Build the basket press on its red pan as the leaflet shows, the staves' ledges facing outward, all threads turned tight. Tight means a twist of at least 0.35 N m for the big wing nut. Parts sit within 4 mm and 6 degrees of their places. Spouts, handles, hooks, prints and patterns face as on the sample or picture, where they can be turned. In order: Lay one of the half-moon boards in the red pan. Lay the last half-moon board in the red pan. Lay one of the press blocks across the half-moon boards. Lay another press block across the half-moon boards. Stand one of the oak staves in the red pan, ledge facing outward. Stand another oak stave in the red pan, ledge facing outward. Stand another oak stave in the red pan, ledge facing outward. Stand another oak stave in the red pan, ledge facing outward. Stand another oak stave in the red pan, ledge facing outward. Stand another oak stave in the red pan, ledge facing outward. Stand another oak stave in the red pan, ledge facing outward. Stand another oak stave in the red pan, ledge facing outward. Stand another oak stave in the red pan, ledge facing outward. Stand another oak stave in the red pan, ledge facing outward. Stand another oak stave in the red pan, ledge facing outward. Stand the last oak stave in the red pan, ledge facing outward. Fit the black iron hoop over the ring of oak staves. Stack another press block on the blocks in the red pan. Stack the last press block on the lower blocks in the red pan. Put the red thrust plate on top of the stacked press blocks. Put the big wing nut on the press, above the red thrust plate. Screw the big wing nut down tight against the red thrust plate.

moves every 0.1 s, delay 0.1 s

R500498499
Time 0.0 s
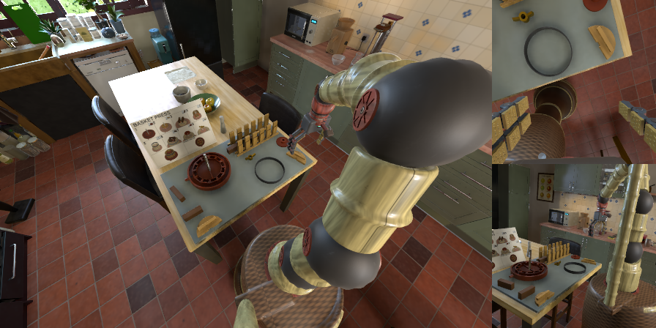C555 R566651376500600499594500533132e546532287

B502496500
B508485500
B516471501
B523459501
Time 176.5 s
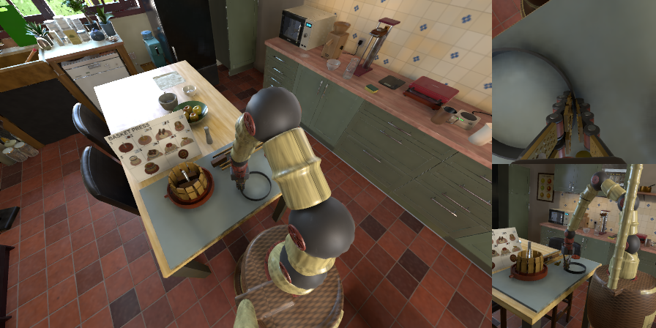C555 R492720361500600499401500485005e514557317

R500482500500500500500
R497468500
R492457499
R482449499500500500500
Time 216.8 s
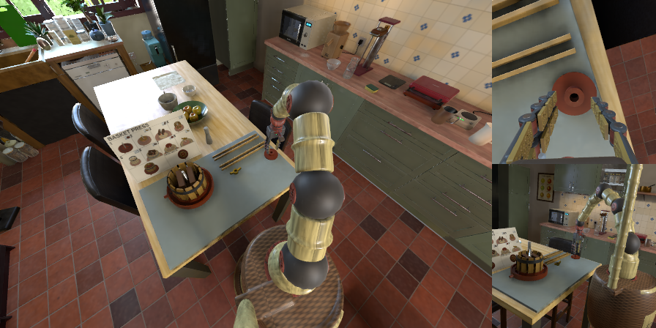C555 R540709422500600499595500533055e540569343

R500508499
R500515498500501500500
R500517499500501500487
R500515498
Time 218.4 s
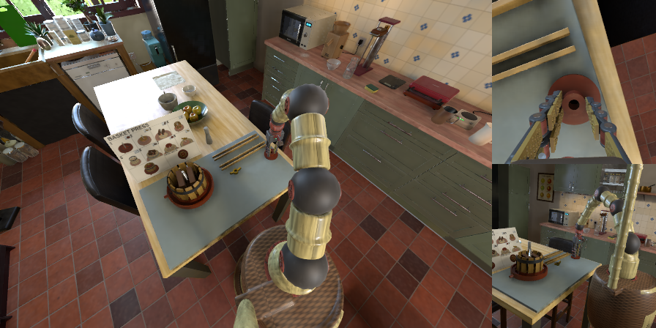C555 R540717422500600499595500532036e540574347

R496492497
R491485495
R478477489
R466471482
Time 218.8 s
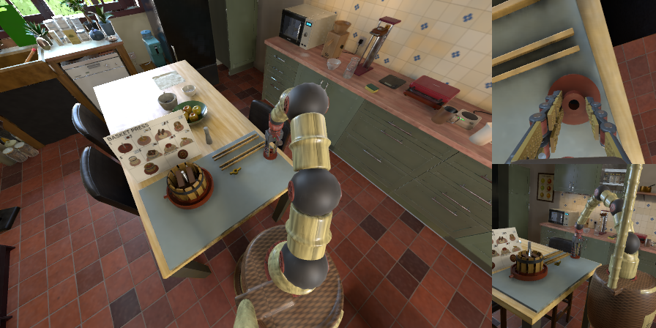C556 R536714419500600499595500532036e538570343

R457470476
R454471475
R453473475
R452474475
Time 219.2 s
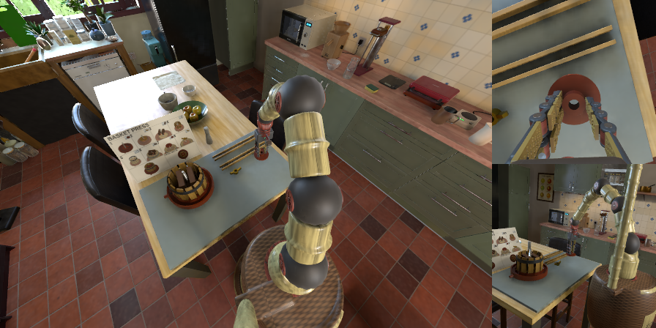C555 R518703410501600499595499532036e530561335

R452475475
R452475474
R453475474
R453475474
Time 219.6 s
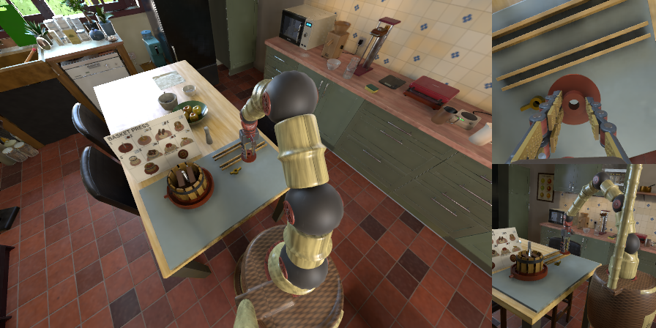C555 R499694400501600499595499532036e521554325

R453475475
R453475475
R453475475
R453475475
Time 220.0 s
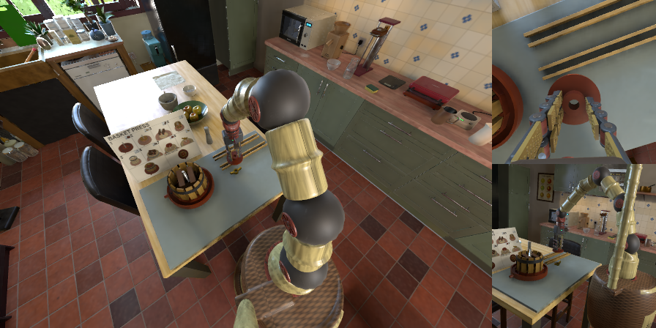C555 R479686389501600499595499532036e515549316

R453475476
R453475476
R453476475
R453475475
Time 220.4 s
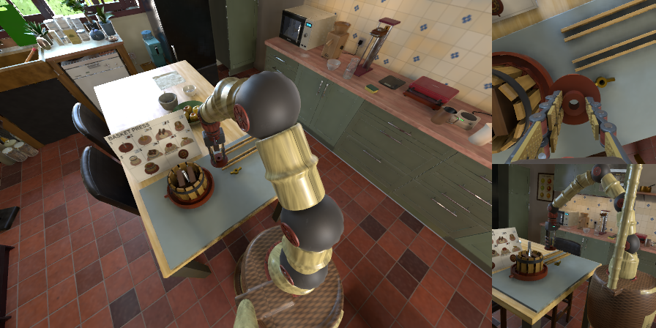C555 R460677379502600499595499532036e509546308

R453476475
R453477474
R452479474
R452482475
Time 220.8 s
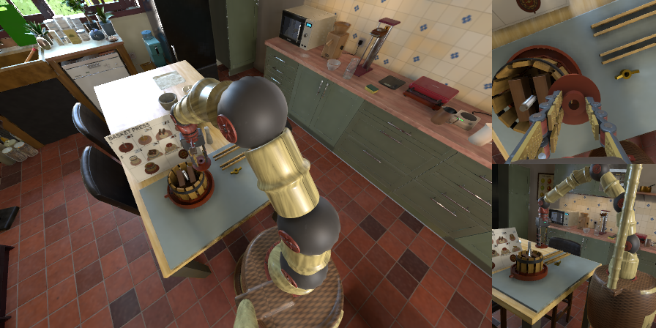C555 R440669369502600500595499532036e502546303

R457487477
R465494480
R477499487
R489504493
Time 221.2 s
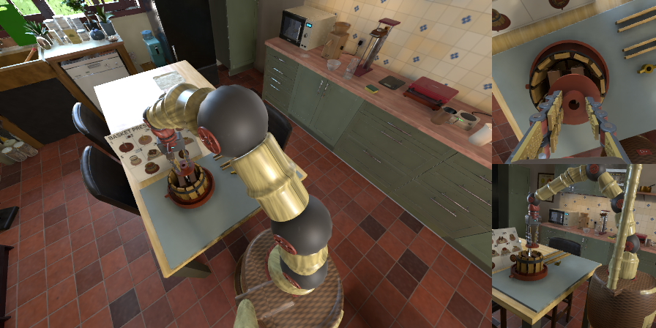C555 R425667361502600499595498532036e496547301

R497502498
R501499499
hold
hold
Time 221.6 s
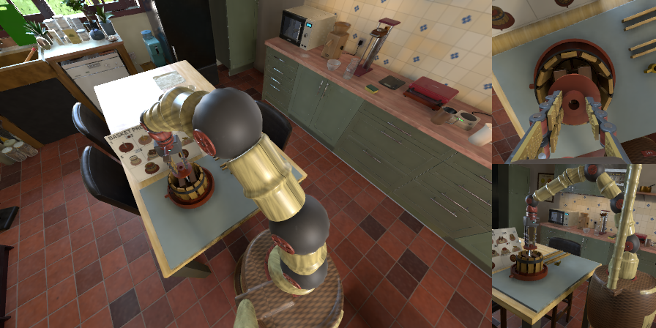C555 R424669360501600499595499532036e495548301

hold
hold
R502496500
R503496500
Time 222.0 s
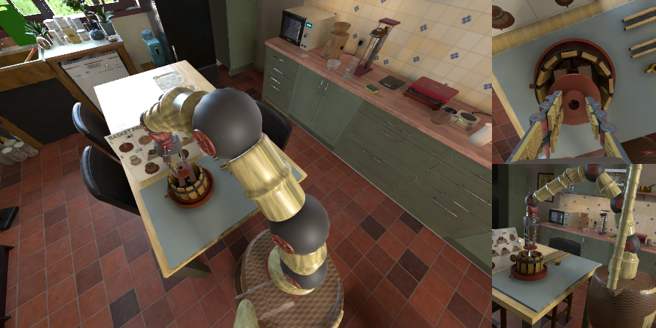C555 R424669360501600499595499532036e495548301

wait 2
R502496499
hold
R502498499
R503502499500500501500
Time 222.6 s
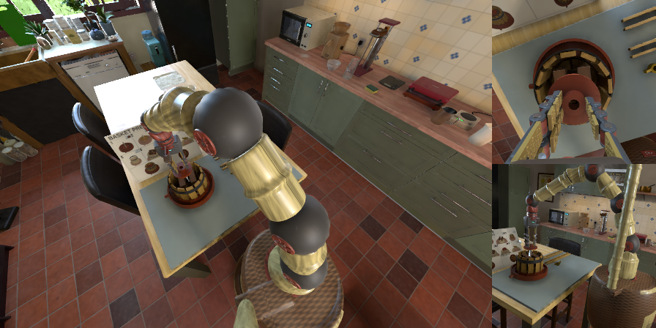C555 R424669360501600499595499532036e495548301

R503506499
R502507500
R501508500
R502508499
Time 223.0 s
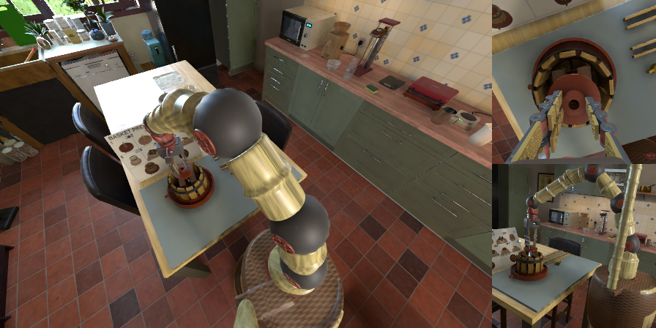C555 R424672361500600499595500532036e494549302

R502508498
R502508499
R502508499
R502508499
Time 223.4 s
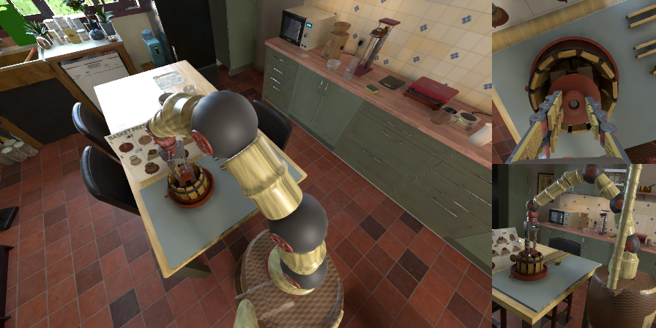C555 R424678360500600499595500532036e493551303

R501507499
R501506499
R501503499
R502500499
